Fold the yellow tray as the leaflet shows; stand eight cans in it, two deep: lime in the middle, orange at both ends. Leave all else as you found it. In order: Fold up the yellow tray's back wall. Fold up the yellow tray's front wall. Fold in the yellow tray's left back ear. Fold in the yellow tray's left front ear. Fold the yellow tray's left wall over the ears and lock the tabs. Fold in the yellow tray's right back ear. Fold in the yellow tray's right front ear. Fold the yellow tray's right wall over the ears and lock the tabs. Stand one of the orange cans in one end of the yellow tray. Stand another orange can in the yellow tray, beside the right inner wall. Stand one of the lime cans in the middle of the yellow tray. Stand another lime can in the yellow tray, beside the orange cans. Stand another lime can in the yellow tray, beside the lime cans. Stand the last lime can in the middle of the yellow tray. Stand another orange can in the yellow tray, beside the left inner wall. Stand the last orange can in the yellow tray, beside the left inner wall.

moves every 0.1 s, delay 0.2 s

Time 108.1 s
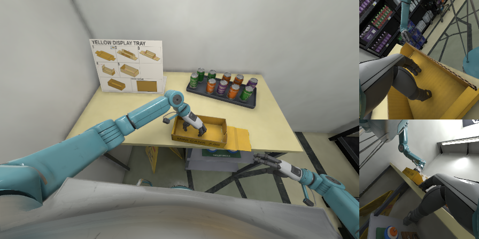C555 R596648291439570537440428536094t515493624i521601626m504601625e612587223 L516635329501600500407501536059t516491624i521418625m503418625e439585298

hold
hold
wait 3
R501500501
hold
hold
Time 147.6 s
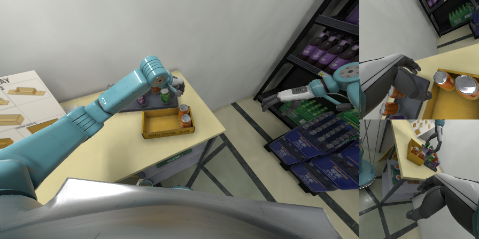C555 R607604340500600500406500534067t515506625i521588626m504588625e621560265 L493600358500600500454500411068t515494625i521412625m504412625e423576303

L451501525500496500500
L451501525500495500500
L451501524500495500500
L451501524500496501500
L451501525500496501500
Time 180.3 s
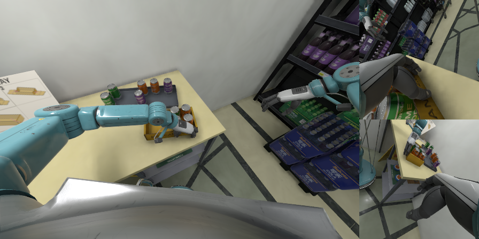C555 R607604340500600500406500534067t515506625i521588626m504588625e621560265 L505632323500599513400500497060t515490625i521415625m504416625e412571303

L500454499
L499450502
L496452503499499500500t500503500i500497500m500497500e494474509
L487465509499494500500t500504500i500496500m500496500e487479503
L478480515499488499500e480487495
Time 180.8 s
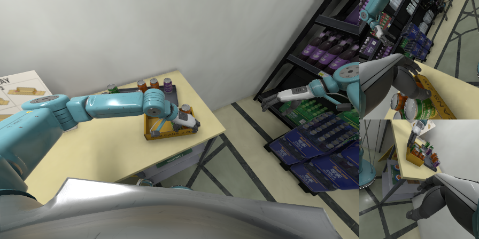C555 R607604340500600500406500534067t515506625i521588626m504588625e621560265 L505613321500599513400500497060t515490625i521415625m504416625e410563306

L470491521499484499500
L466497524499482499500
L464499525499481499500
L464500525499481499500
L463499525500481499500
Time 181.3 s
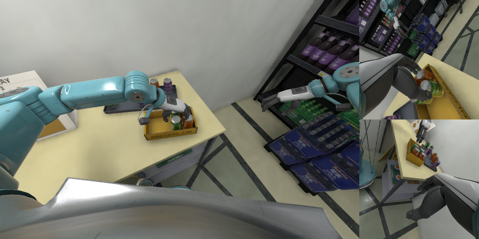C555 R607604340500600500406500534067t515506625i521588626m504588625e621560266 L493603330499599511403501476067t515494625i521412625m504412625e400557303

L463500525500481499500
L464499525499481499500
L464499525499481499500
L464499526500481499500
L463500525500481499500
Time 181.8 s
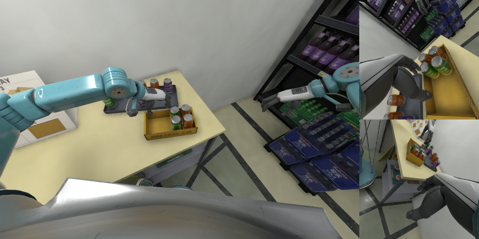C555 R607604340500600500406500534067t515506625i521588626m504588625e621560266 L474602343498600509417503444067t515494625i521412625m504412625e389555295

L463499525499481499500
L464499525499481499500e492493494
L464499525499481499500
L463499525499481499500
L463500525499481499500
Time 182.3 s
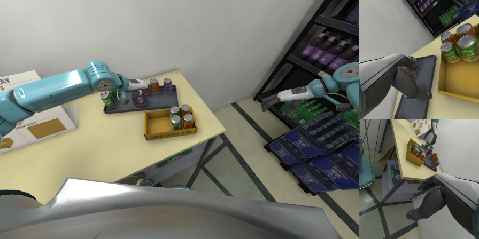C555 R607604340500600500406500534067t515506625i521588626m504588625e621560266 L455602356497600506441503419067t515494625i521412625m504412625e383552290

L464499525500481500500
L464499525500481500500
L464499526499481499500
L463499526499481499500
L464499525500481499500
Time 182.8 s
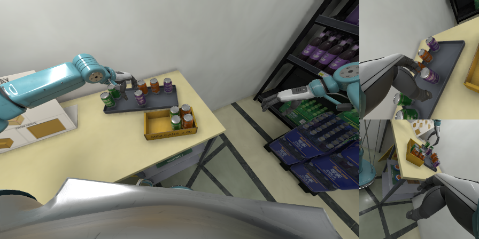C555 R607603340500600500406500534067t515506625i521588626m504588625e621560265 L435601369497600504472503404067t515494625i521412625m504412625e382551289

L464499525500481499500
L464499525500481499500e507497509
L464500525499482500500
L465500524499482500500
L469503521500482499500
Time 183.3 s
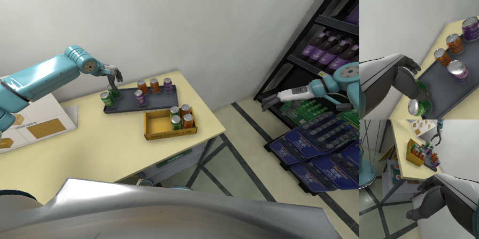C555 R607603340500600500406500534067t515506625i521588626m504588625e621560265 L416601382499600501507501400067t515494625i521412625m504412625e384551292

L474506518500483499500
L482513513500490500500
L489516508
L494513503
hold
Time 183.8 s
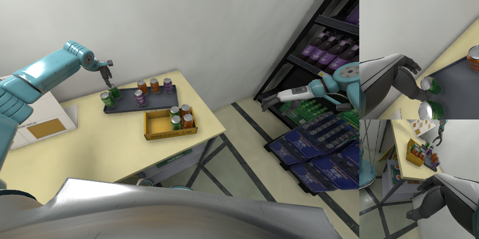C555 R607604340500600500406500534067t515506625i521588626m504588625e621560265 L401604392501600500535499406067t515494625i521412625m504412625e391551298

L500501500
L500500500500499500500
hold
hold
L501506500
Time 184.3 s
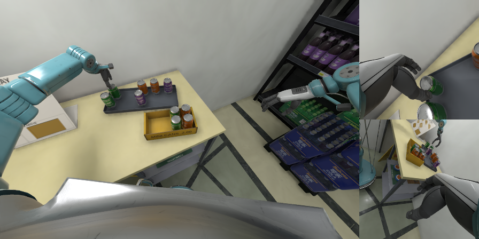C555 R607604340500600500406500534067t515506625i521588626m504588625e621560266 L400607393500600500535500406067t515494625i521412625m504412625e392553299

L500513501
L500518501
L500518500t500498500i500503500m500503500
L500517499t500492500i500509500m500508500
L500514500t500488500i500512500m500512500
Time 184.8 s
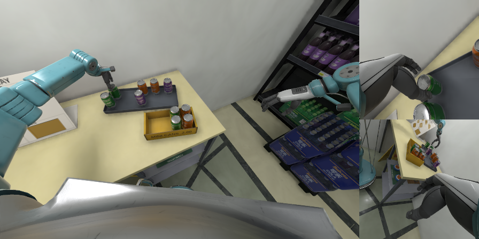C555 R607604340500600500406500534067t515506625i521588626m504588625e621560265 L400611393500600500536500407068t515494625i521412625m504412625e393554299

L500508500t500489500i500512500m500512500
Lt500490500i500512500m500512500
Lt500497500i500502500m500500499
Lt501483497i499508498m501502498
Lt502471493i499514496m501505497
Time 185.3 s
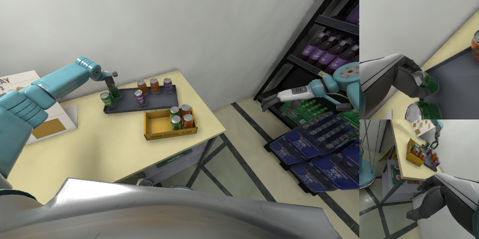C555 R607604340500600500406500534067t515506625i521588626m504588625e621560265 L400617393500600500536500407047t515486625i522424626m504424626e395557299

Lt502470492i499518496m501508498
Lt503469491i499522495m500513497
L500493501i499523495m500514497
L500482501t503470492
L500466501501501500500
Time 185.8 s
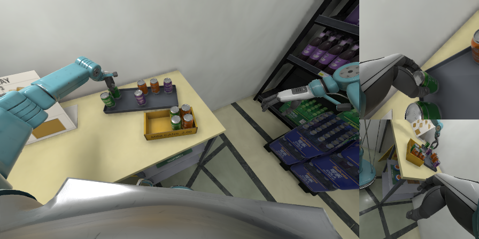C555 R607604340500600500406500534067t515506625i521588626m504588625e621560266 L400617393500600500536500407045t515483624i522423625m504422625e395557299

L500452500500503500500e489479498
L500444499500505500500e489475499
L501443499500506500500e491476499
L510452492500506500500
L524466481500507500500
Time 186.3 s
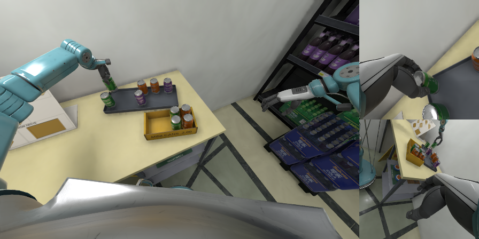C555 R607603340500600500406500534067t515506625i521588626m504588625e621560265 L400599393500600500532500405045t516484624i522424625m504424625e391549299

L536481472500507500500t502468491i499519495m501512497
L542492468499506500500
L544499466499506500500
L545501466500506500500t500470492i499514497m501514497
L545502465500506499500
